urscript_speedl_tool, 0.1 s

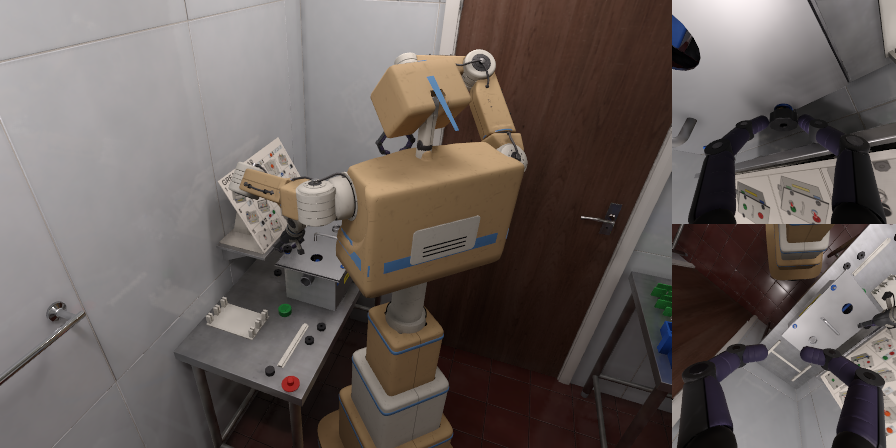R 198 595 1328, 0 100 0, -95 0 -30, 33, tips 0 -25 130, 0 24 130. L -179 962 1296, -25 86 45, -87 0 -50, 33, tips 0 24 145, 0 -25 147. Base. Camera 1173, 0 55 84, 100 0 0

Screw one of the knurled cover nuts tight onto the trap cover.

speedl(in_tool([0.000, 0.000, 0.000, 0.00, 0.00, 0.00]), a=5) # right
rq_move(189) # right
set_thumb([0.000, 0.000, 0.000]) # right
set_index([0.000, 0.000, 0.000]) # right
speedl(in_tool([-0.006, -0.003, -0.003, 0.00, 0.00, 0.00]), a=5) # left
rq_move(168) # left
set_thumb([0.000, 0.000, 0.000]) # left
set_index([0.000, 0.011, 0.008]) # left
set_base([0.000, 0.000, 0.00])
